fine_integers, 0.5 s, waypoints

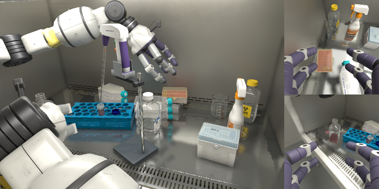R 359 275 179, 13 87 -47, 99 -14 0, 93, tips 30 -59 235, 29 59 234, -29 60 234, -29 -60 235. L 935 316 222, 46 -47 -76, -74 -67 -4, 95, tips 29 61 234, 29 -60 234, -29 -62 234, -29 60 234. Camera 322 -328 501, 53 74 -41, 80 -60 -5
35888,27501,17862,-16885,-14593,-10165,9329,2976,-5949,23464,2948,5940,23448,-2948,5978,23447,-2948,-5960,23468,93460,31633,22216,24843,-11285,9463,9512,2947,6054,23445,2948,-6018,23434,-2948,-6166,23395,-2948,6029,23425

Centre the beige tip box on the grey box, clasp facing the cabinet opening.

done
